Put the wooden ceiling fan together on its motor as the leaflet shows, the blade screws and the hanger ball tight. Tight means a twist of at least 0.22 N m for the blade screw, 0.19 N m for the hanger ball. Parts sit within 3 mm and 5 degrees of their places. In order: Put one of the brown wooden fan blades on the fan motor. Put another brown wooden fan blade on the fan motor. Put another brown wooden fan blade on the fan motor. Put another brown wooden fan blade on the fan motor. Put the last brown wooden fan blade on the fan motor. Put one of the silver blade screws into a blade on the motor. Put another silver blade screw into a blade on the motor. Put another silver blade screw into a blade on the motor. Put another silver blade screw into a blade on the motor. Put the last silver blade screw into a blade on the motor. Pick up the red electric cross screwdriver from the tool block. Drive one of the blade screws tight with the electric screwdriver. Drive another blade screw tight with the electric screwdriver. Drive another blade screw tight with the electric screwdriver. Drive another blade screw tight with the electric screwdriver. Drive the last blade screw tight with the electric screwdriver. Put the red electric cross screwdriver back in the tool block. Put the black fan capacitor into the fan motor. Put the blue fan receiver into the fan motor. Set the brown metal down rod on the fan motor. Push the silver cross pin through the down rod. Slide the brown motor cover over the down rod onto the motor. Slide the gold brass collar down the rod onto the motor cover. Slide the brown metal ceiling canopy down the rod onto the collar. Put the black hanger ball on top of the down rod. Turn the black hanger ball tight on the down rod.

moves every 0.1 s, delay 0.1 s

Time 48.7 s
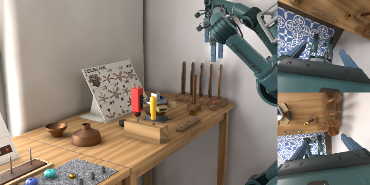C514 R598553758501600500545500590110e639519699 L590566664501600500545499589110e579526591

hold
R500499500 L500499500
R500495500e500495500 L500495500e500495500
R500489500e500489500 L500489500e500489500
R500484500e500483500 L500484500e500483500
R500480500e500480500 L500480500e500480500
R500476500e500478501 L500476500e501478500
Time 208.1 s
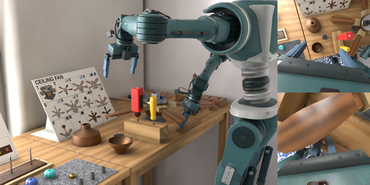C514 R547642655458591495490501599020e606564719 L480571608483594530586499551110e510519519

hold
hold
hold
R502492501
R504477504501499500500e500486509
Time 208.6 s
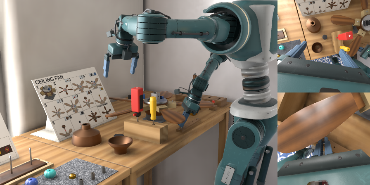C514 R548642655458591495490501599007e605564719 L480571608483594530586499551110e510519519

R511466512503498500500e504477516
R520465521506496499500
R523465529506495498500
R518463531504496498500
R505462531501498498500
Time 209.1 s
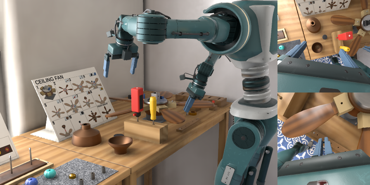C514 R555624666459591499484494599008e611553728 L480571608483594530586499551110e510519519

R489465529499499497500e512463514
R473473525497501498500e498470506
R458486518496503500500
R452497511496504502500
R452505506497504503500
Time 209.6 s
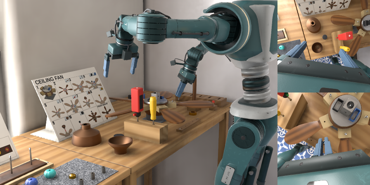C514 R543611678461592496485498599008e614537733 L480571608483594530586499551110e510519519

R459508503498503503500
R468508501499502502500
R480505501499501502500
R491502500
Re498497500
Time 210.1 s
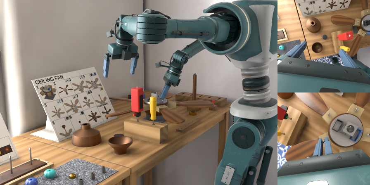C514 R526614679458591495489501599008e604541729 L480571608483594530586499551110e510519519

hold
hold
hold
R501507501499501500500
R501514500
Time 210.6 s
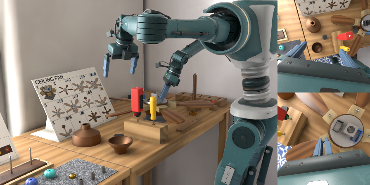C514 R526615679458590495489501599008e603540729 L480571608483594530586499551110e510519519

R501513500
R500509500
R500508500
R500509500
R500509500
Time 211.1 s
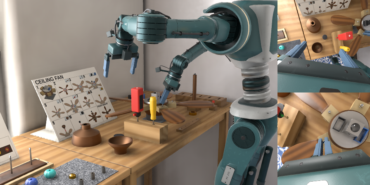C514 R526621679458590494490502599008e603543728 L480571608483594530586499551110e510519519

R500509500
hold
R501502500
hold
hold
R501500501500500500511
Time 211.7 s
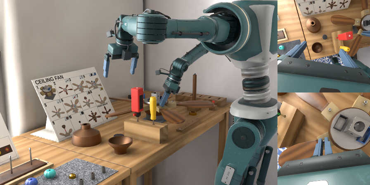C514 R526624679457590494490502599008e603545727 L480571608483594530586499551110e510519519

hold
hold
hold
R499492499500499499500
R498478497500498499500
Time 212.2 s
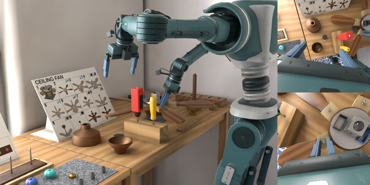C514 R526624679457590494490502599019e603545727 L480571608483594530586499551110e510519519

R493472491501493499500
R485480481502484498500e479482494
R478487474503478496500
R476489471503475495500
R477489469503473495500
